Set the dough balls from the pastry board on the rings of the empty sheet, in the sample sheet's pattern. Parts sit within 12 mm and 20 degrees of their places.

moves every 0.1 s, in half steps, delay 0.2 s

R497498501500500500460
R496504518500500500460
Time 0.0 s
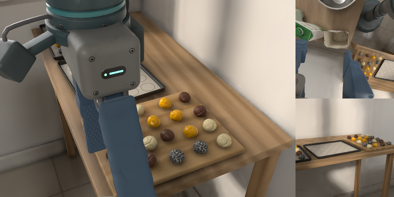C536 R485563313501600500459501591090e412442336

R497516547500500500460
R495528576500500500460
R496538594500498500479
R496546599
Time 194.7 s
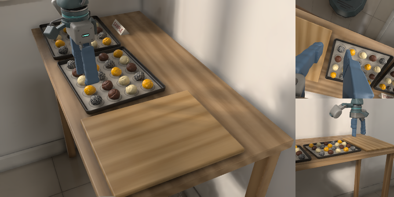C536 R455610432501600501452500588072e422464402

R451478463
R463488471
R474492480
hold
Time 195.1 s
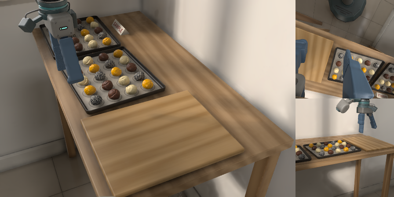C536 R446603423500600500452500588090e415454396

R495498496
hold
R499498497
hold
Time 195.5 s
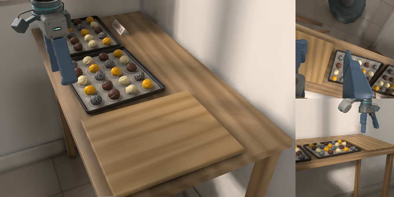C536 R444603421500600500452500588090e413452395

hold
hold
hold
hold
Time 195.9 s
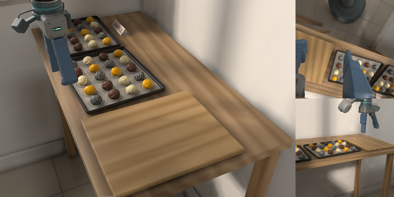C536 R444603421500600500452500588090e413452395

hold
hold
hold
hold
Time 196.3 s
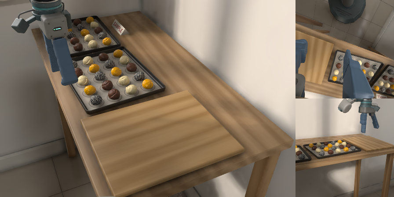C536 R444603421500600500452500588090e413452395

done
